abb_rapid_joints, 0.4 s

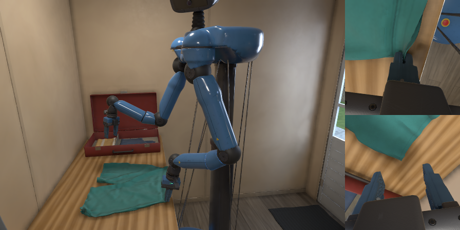R joints 6 17 102 1 -112 -141, 545 -260 267, 14 0 -99, 69 72 10, 61. L joints -47 -32 105 -11 -64 -42, 218 120 25, 22 0 -98, -97 5 -22, 3. Torso joints 837. Base. Camera 297 1166 785, -11 -96 -27, -99 12 -2
T_ROB_R: MoveAbsJ [5.8,17.2,102.2,0.9,-111.5,-141.2], vmax, fine, tool0;
T_ROB_R: g_MoveTo 60.5;
T_ROB_L: MoveAbsJ [-47.3,-32.1,104.6,-10.5,-64.1,-41.6], vmax, fine, tool0;
T_ROB_L: g_MoveTo 2.8;
Set_torso [836.8];
Set_base [0.0,0.0,0.0];

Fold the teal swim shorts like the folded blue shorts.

T_ROB_R: MoveAbsJ [4.0,28.0,88.4,1.4,-106.7,-150.3], vmax, fine, tool0;
T_ROB_L: MoveAbsJ [-47.3,-32.1,104.5,-10.5,-64.2,-41.7], vmax, fine, tool0;
T_ROB_L: g_MoveTo 0.3;
